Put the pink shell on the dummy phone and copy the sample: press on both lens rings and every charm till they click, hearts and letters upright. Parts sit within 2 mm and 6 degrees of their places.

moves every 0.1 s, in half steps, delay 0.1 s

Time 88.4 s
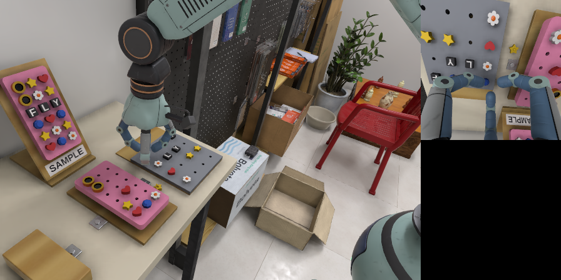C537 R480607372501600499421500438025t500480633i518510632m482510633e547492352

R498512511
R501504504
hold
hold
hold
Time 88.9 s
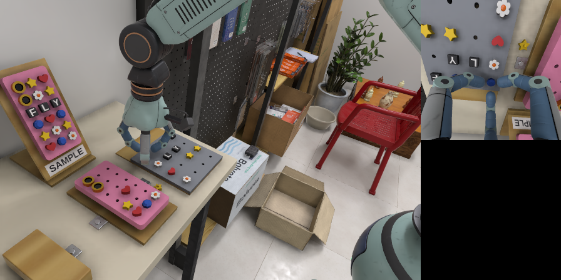C537 R480609374500600500421500438025t500480633i518510632m482510633e546495354

R498514499t500505500i496498500m505498500
R496526499
R496522501i496498500m505497500
Rt500504500i496497500m505497500
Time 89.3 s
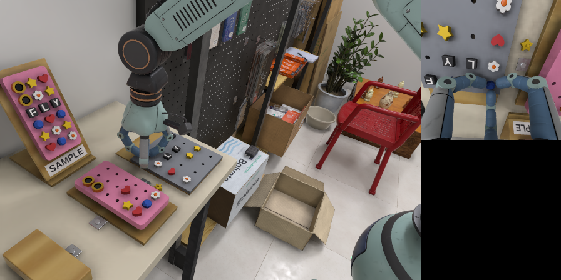C537 R479613374500600500421500438016t500484633i515509632m487508633e544497354

Rt500504500i496497500m504497500
Rt500499500i496497500m499500500
Rt500501498i498499498m503498497
Rt500503497i496498496m505496496
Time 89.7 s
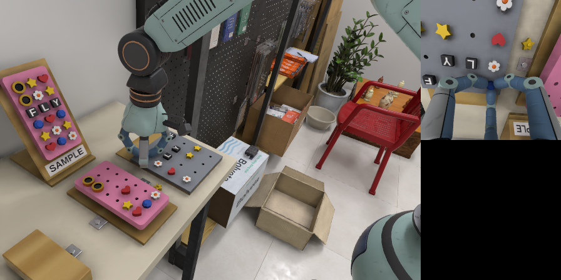C537 R479613374500600500421500438013t500485633i512507633m488507633e544497354

hold
Ri497498498
R500498500
R500496500
R500494500m504497497
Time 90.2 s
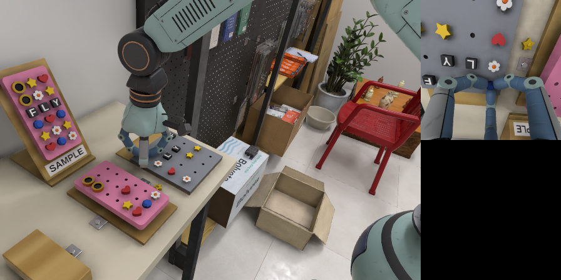C537 R479612374500600500421500438011t500485632i512507632m489506632e544497354

R502494500
R502488500t500504498i496498497m505497497
R501478496i495497496m506497496
R499462480t500505498i493496496m507496496
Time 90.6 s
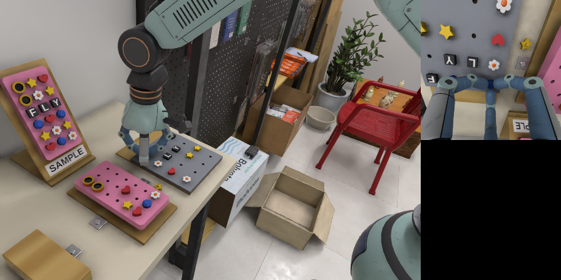C537 R479610374500600500421500438005t500488631i509505630m492504630e545495354

R499454459t500504498i495497497m505497497
R499462436t500502502i500500503m501500503
R501482451t500502502i499500503
Rt500502502i498500503m502500503
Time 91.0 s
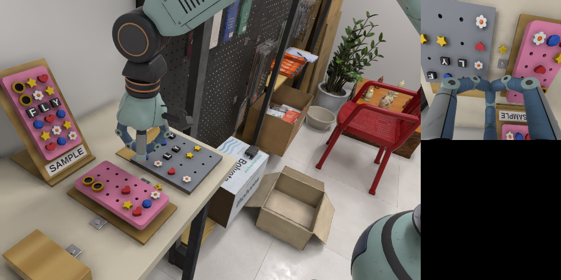C537 R479602364500600500421500438001t500491631i508504631m494503631e548490350

Rt500504501i497499501m503498501
R500500502t500501500i500501500m499501500
R510498506t500487500i511506499m488507499
R524494513500498500500t500487500i511506499
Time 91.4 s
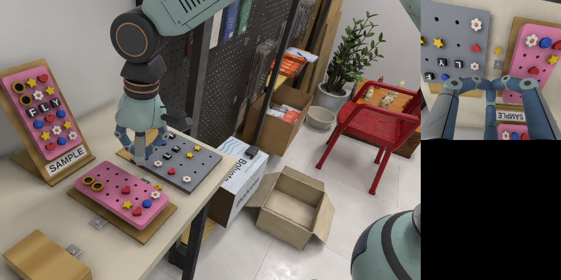C537 R479602364500600500421500438001t500492634i508505633m493504633e548489348

R539494526500496500500t500490499i509505500
R554496537500496500500
R563504543500494500500t500499499
R568508546500494500500
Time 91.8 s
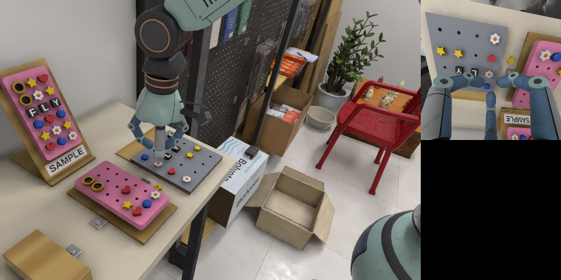C537 R489601370500600500423500436025t500480633i518510633m482510632e553485351

R563518543500494500500
R556530536502494500500
R541532525
R526526516
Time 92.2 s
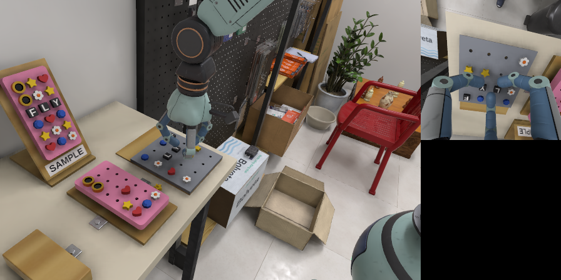C537 R502607379500600500426500433026t500479632i518510633m482511632e558482356

R514516509
hold
R500502500
hold
hold
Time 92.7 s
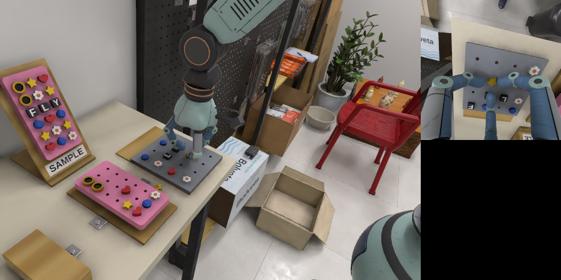C537 R504609380500600500426500433026t500479632i518510633m482511632e558483357

R499510496500498500500t500503500i498499500m502499500
R499518494t500505500i496498500m504498500
R499514496t500505500i496498500
Rt500504500i496498500m504497500
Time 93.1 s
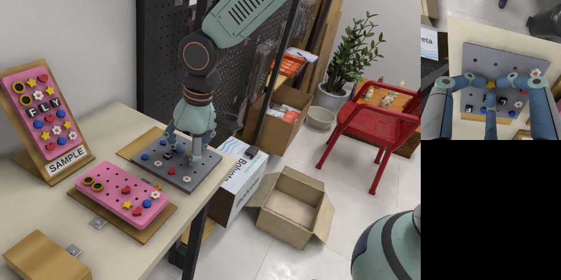C537 R504612379500600500427500432019t500483632i515509633m485509632e557484357

Rt500504500i496497500m504497500
Rt500504500i496497500m504497500
Rt500504500i495497500m504498500
Rt500500499i498499498m502499498
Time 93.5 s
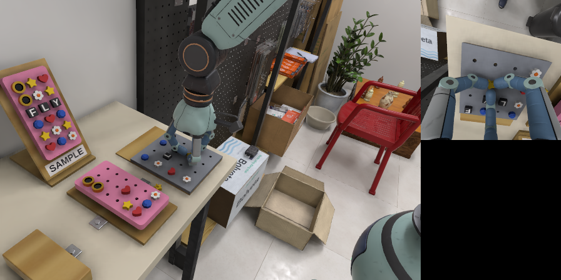C537 R504612379500600500427500432012t500487633i512507633m487507633e557484357

Rt500503497i494497495m506497495
Rt500506495i490495492m510494492
R500498500t500508495i489494492m511494492
R500494500
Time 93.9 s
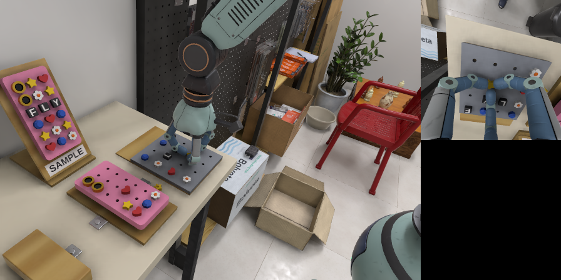C537 R504612379500600500427500432012t500486633i512507633m488507633e557484357

R500486500t500507495i491494493m509495493
R497478497
R490464482m510494493
R479454462
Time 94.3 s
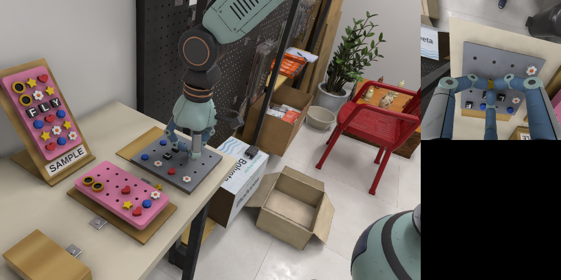C537 R504608378500600500427500432012t500486633i512507633m488507633e558482357

R465458440
R455472422
R448486410
R447496406t500508494m511494492
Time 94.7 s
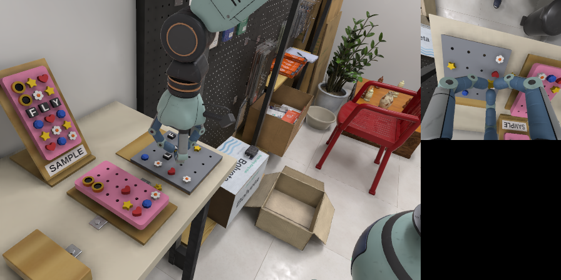C537 R496600364500600501427500432012t500486633i512507633m488507633e559479350

R454500416i490493492
R461504431498500500500
R474506453
R483506471
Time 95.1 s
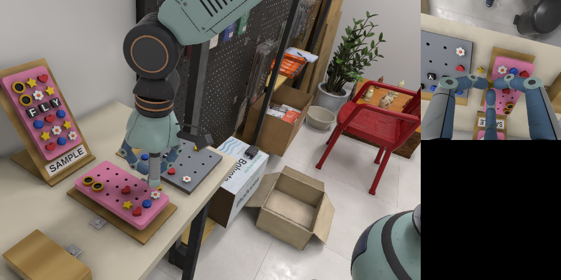C537 R486600348500600500426500432012t500486633i512507633m488507633e553482342

R492504485
hold
hold
hold
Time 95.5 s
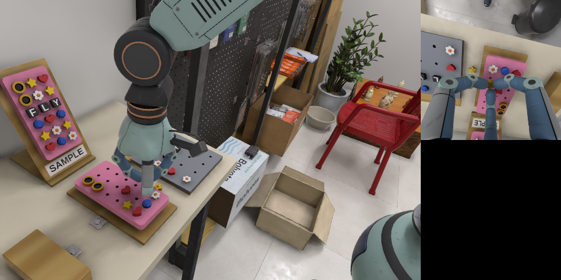C537 R485601345500600500426500432012t500486633i512507633m488507633e551483340

hold
R498506500500502500500
R498514500
R498516500500502500500
R500516500
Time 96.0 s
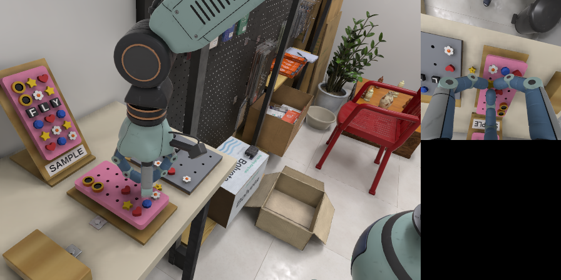C537 R485602345500600500426500433012t500486633i512507633m488507633e551484340

R500514500
R500510500
R500506500
R500502500
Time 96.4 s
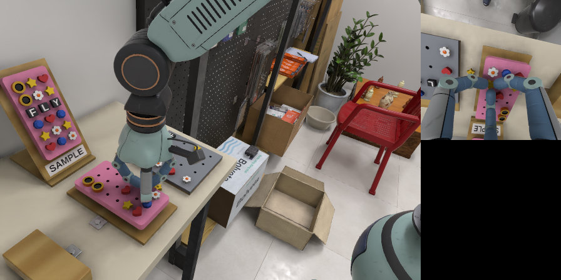C537 R484605345500600500425500433012t500486633i512507633m488507633e549485340

Ri491493493m510493492
hold
Rt500507495i493494495m508495494
Rt500502498i498498498m503498498
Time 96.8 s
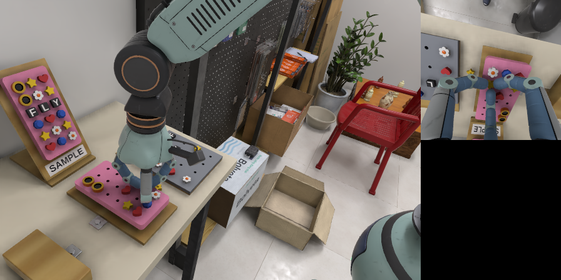C537 R484606345500600500425500433012t500486633i512507633m488507633e549485340

R500498500t500499500i501501500m499501500
Rt500497500i503502500m497502500
R500498500t500494500i505503500m495503500
R500490500i505503500
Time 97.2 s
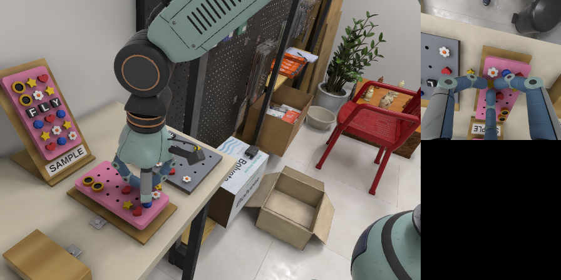C537 R484605345500600500425500433015t500484633i513508632m486508632e549485340

R499482502
R497480515
R495486532
R492492551500502500500
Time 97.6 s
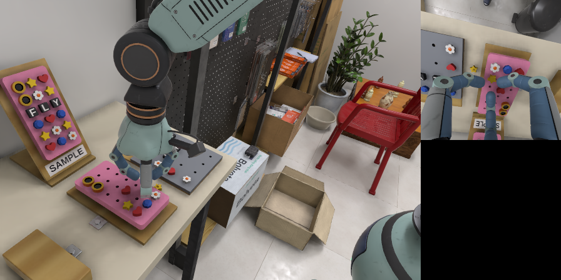C537 R484602347500600500426500433024t500480633i517510632m483510633e550484341

R487498567500504500500
R485506577
R485514577500504500500
R488524571
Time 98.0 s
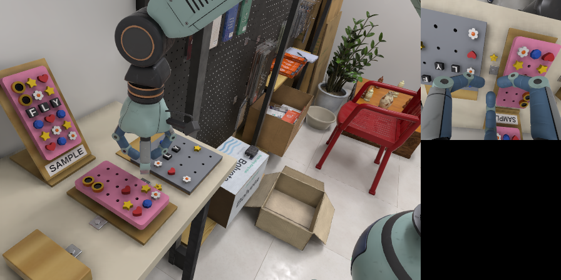C537 R481603364500600500424500435024t500480633i517510632m483510633e549488349

R490532560
R492532543502502500500
R496524526
R498512511
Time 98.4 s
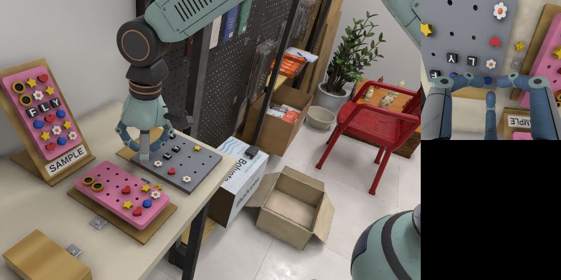C537 R479609373501600500423500436024t500480633i517510632m483510633e546495354

R499504504500500502500
hold
R500500500
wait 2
R500514500500502500500t500505500i496497500m504498500
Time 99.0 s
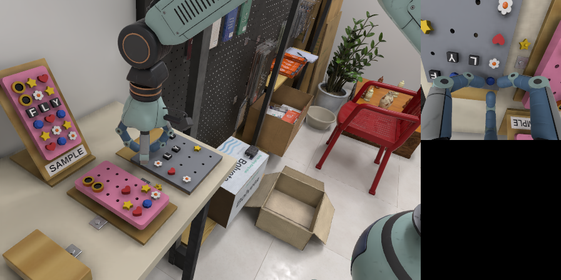C537 R479609374500600500423500436024t500480633i517510632m483510633e546495354

R500526500
R500520500t500505500i496498500m504498500
Rt500504500i496498500m504497500
R502502500t500504500i496498500m504497500
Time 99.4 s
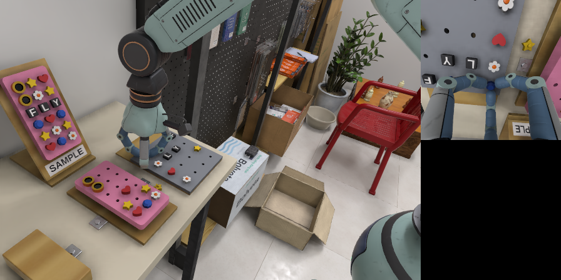C537 R479613374500600500422500437015t500485633i514508633m486508633e544497354

Rt500498500i496497500m500500499
Rt500502498i497498497m504498497
Rt500505496i493496494m508496494
R500502500t500509495i491495492m511494492
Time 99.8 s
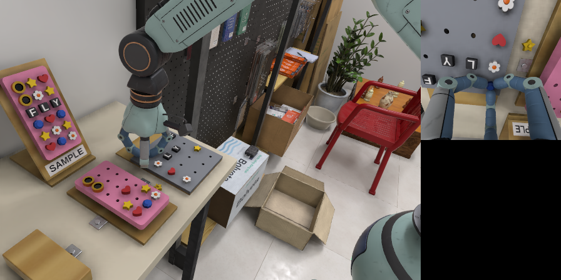C537 R479613374500600500422500437013t500485633i512506633m487507633e544497354

Rt500505497i494497496m507496496
R500498500
R500496500
R500496500
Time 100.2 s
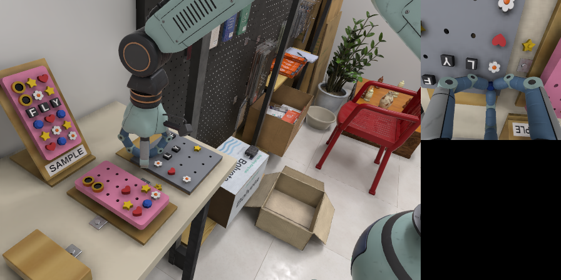C537 R479613374500600500422500437012t500486632i512507632m488507632e545496354

R500494500t500502499i497498498m504497498
R500486500
R499476496
R499464480t500503498i496498497m505497497
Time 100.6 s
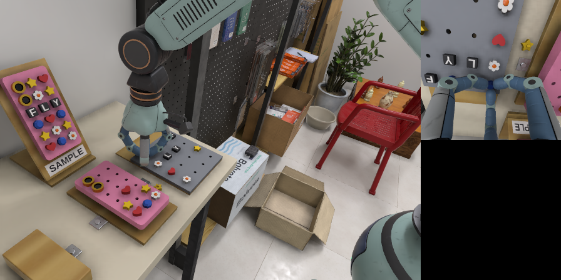C537 R479611374500600500422500437011t500486632i512506632m488507632e545496354

R501454459500502500500
R502460432t500504497i495497496m506497495
R503474415500502498500t500505497i494497496m507496495
R501490416
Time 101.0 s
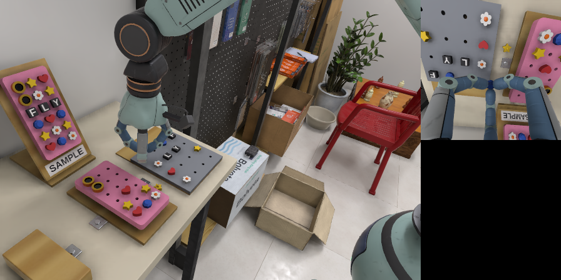C537 R479603365499600500422500438011t500486632i512506632m488506632e548489349

R499500426
R500504447
R502506465500502500500
R502504483
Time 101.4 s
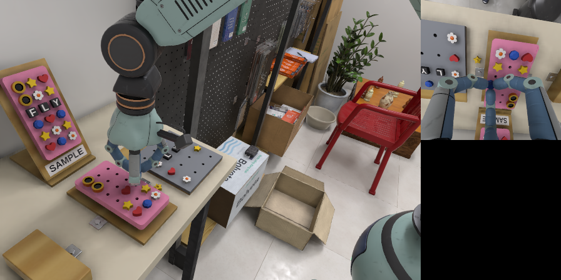C537 R479602350500600500421500438011t500486632i512506632m488506632e548487342

R501502496498500500500
hold
hold
hold
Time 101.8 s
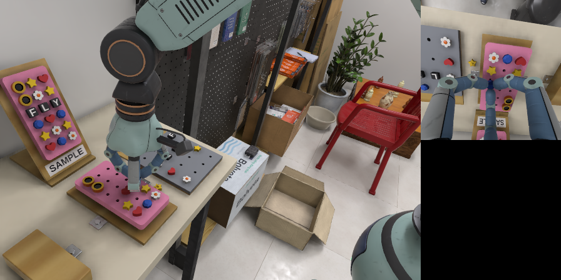C537 R480602348500600500421500439011t500486632i512506632m488506632e548487341

R498504500500490500500
R499508502500480500500
R499512502500486500500
R498514500
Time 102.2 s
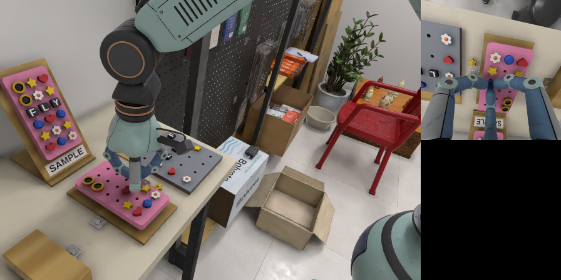C537 R480604348500600500427500432011t500486632i512506632m488506632e547488342

R500514500
R500510500
R502506500
hold
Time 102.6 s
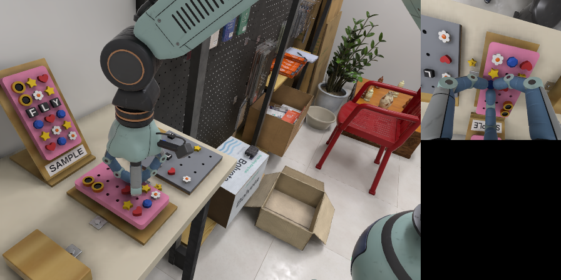C537 R479606348500600500427500432011t500486632i512506632m488506632e546489342

Ri494496496
Rt500506496m508495494
Rt500504497i495497497m506496496
R500500500t500501499i498499499m502499499
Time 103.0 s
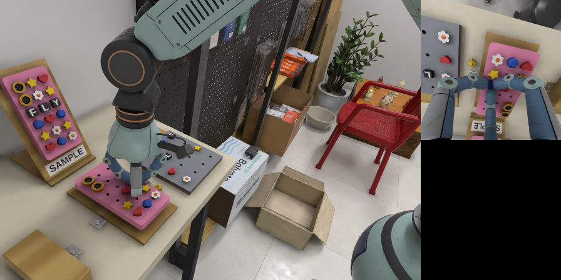C537 R480606348500600500427500432011t500486632i512506632m488506632e546489342

Rt500499500i501501500m499500500
Rt500497500i503502500m497502500
R500498500t500494500i505503500m495503500
R500490500i505503500m495503500
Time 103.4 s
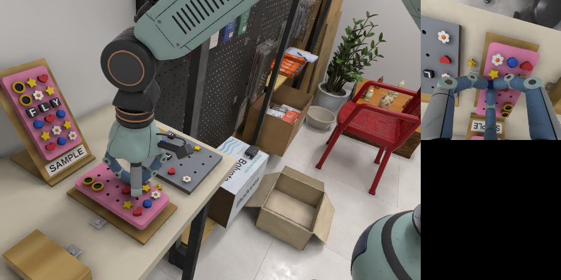C537 R480606348500600500427500432015t500484632i513507632m487507632e546489342

R501482504
R502478518500504500500
R506480534500512500500
R509488555500520500500
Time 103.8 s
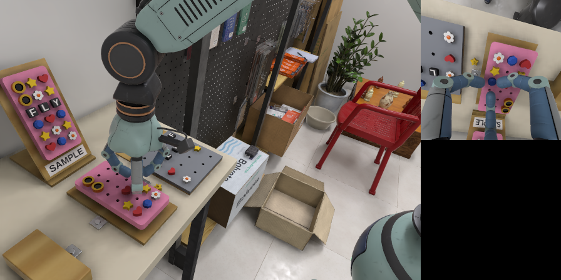C537 R480603349500600500426500433024t500480632i517510632m483510632e548487342

R515496572500524500500
R515500583500528500500
R516502587500530500500
R517506589502530500500
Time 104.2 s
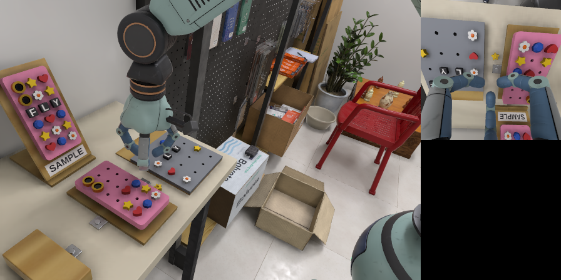C537 R482601364500600499415500447024t500480632i517510632m482510632e550487349

R516510587502530500500
R516522576500526500500
R513530563500522500500
R509530545502516500500
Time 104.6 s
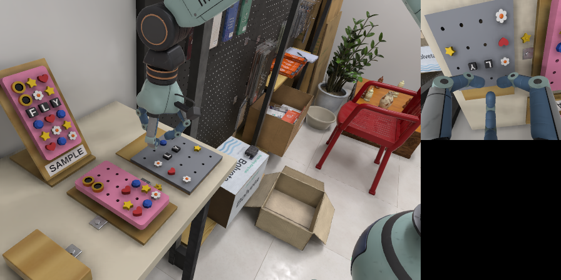C537 R486604382500600499406500466024t500480632i517510632m482510632e551490357

R504524528502510500500
R503514512
hold
R500500500
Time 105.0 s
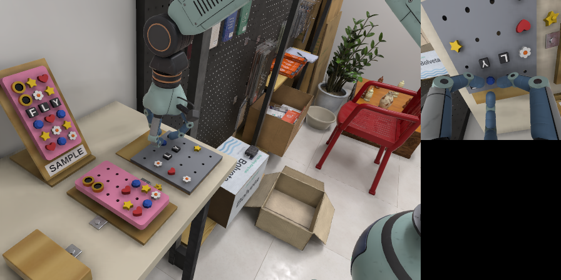C537 R487609389500600500403500474024t500480632i517510632m482510632e550494361

hold
hold
R500516500t500505500i496498500m504498500
R501528498
R501522498m504498500
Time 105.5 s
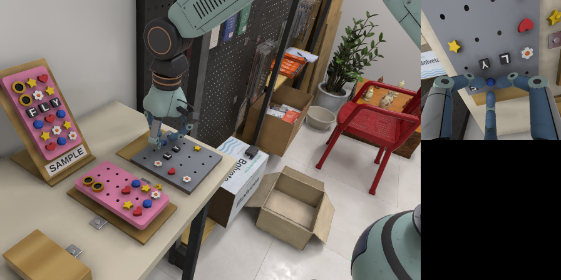C537 R487612389500600500403500474018t500483632i515509632m485508632e549495361

R500508500t500504500i496498500m504498500
Ri496498500m504498500
Rt500498500i499499500m500500501
Rt500501499i497498498m503498498
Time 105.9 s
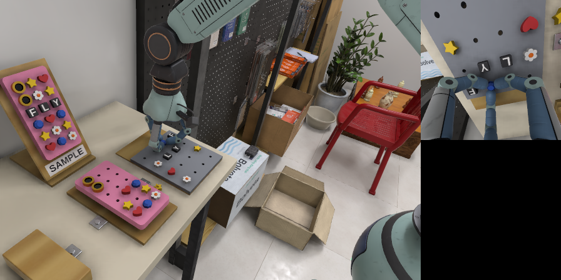C537 R487613389500600500403500474013t500485633i513507633m487507633e549495362

Rt500504496i493496494m507496494
Rt500508495i490495492m510494492
Ri491495494m509495494
R500498500
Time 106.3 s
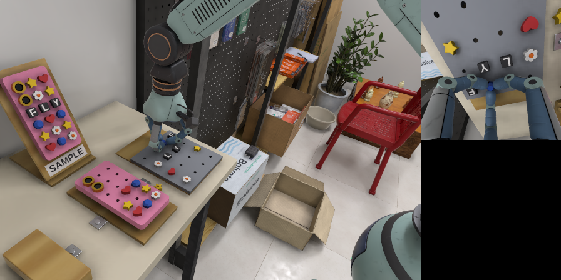C537 R487613389500600500403500474012t500486631i512507631m488507631e549496362

R500496500
R500494500m509495494
R500492500
R500488500
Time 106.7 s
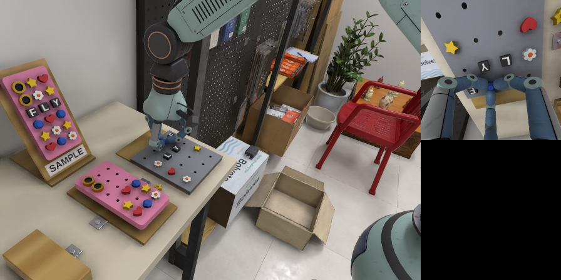C537 R487612389500600500403500474012t500486631i512507632m488507632e549495361

R499480496
R496464482
R490452465
R484460442
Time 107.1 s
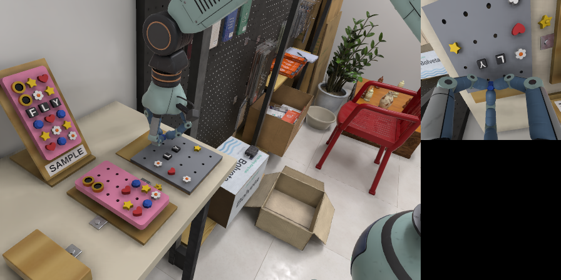C537 R487606386500600500403500474012t500486631i512507632m488507632e550492360

R481476427
R476490417
R475496413
R477500411
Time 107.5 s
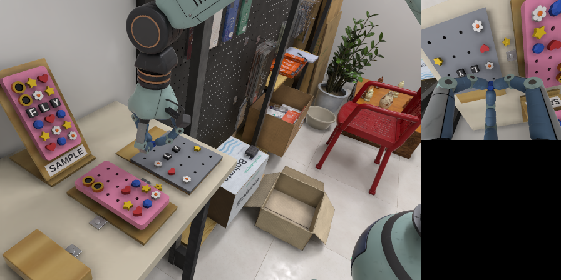C537 R482601370500600500403500474012t500486631i512507632m488507632e550488352

R477500411
R475500411
R475500413
R480502423
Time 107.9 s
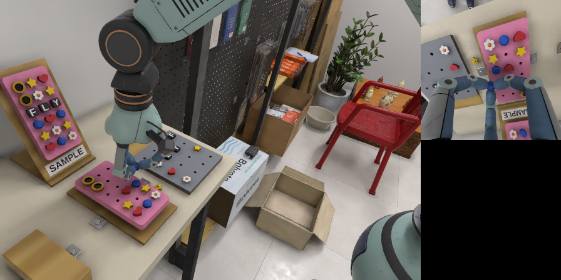C537 R477601349500600501403500474012t500486631i512507632m488507632e547488341

R483502436
R487504456
R494506473
R497504486
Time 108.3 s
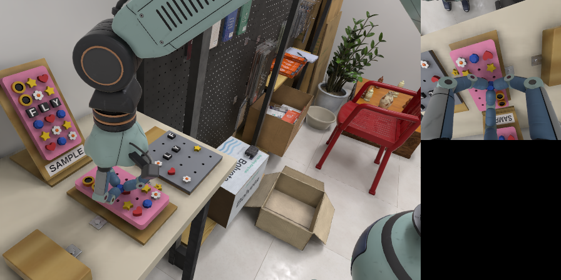C537 R474602339500600500403500474012t500486631i512507632m488507632e545489337

hold
hold
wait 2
R500508500500498500500
R498516499500496500500
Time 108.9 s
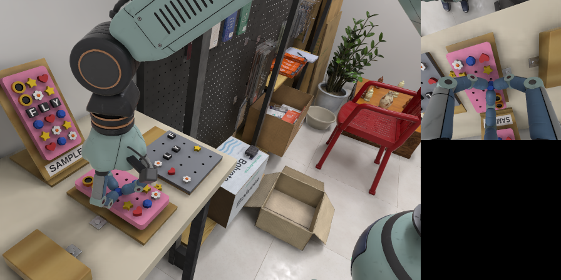C537 R474602338500600500403500474012t500486631i512507632m488507632e545490336

R498518500
R500516500
R500512500i492494494m508494494
R500508500
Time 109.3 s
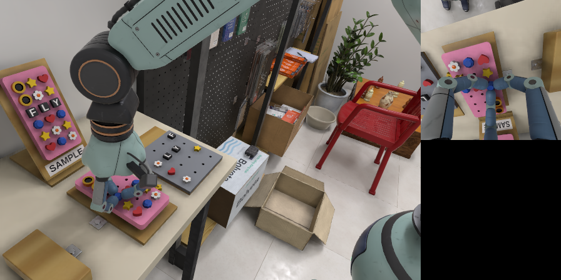C537 R473606338500600500404500472012t500486631i512507632m488507632e543492336

R500506500
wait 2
R500500500t500503498i496497497m504497497
Rt500499500i499500500m501500500
Rt500498500i502501500m498501500
R500498500t500496500i504502500m496502500
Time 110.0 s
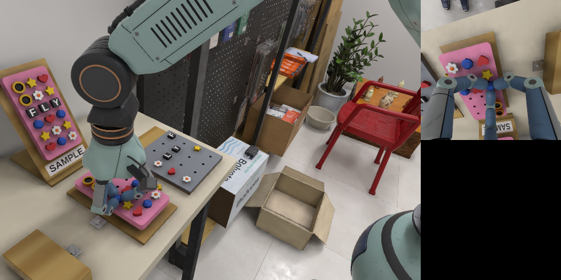C537 R473607338500600500404500472013t500485632i512507632m488507632e543492336

R500490500t500496500i504502500m496502500
R500480502m497502500
R508474517500504500500i502502501
R517476535500508500500t500499501i502501501m498501501
